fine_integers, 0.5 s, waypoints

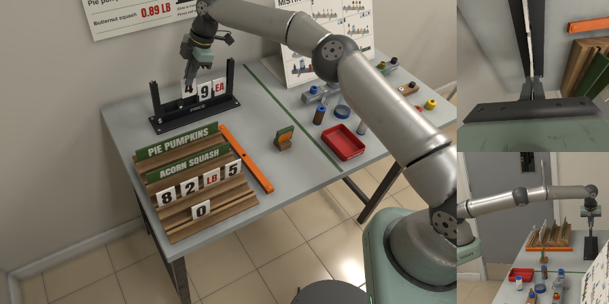R 650 -424 142, 27 21 -94, -62 78 0, 4. Camera 416 369 807, 8 -63 -77, -98 -17 4
65020,-42432,14151,-9275,26510,1629,382

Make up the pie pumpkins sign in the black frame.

65021,-42430,12951,-9329,26586,1612,0
